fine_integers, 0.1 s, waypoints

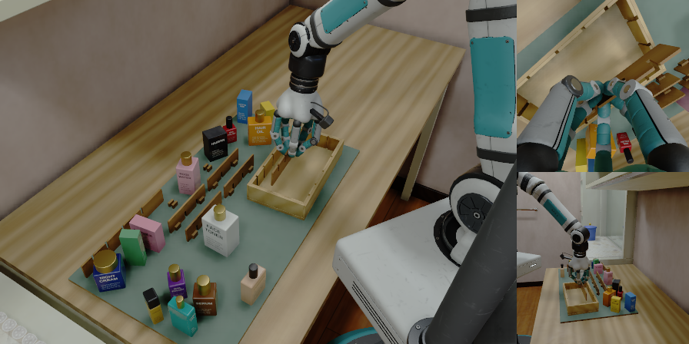R 471 125 866, -12 15 -98, 79 61 0, 13, tips 0 -10 145, 9 -2 147, 8 14 147, -9 15 146, -9 -1 147. Base. Camera -215 538 1545, 66 -31 -69, -42 -91 1
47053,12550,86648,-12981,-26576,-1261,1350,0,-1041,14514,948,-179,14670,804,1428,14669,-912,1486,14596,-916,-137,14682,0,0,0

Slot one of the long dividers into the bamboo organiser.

47104,12471,86742,-12981,-26578,-1266,29,0,-805,14383,623,204,14386,659,889,14434,-762,1063,14395,-473,146,14443,0,0,0
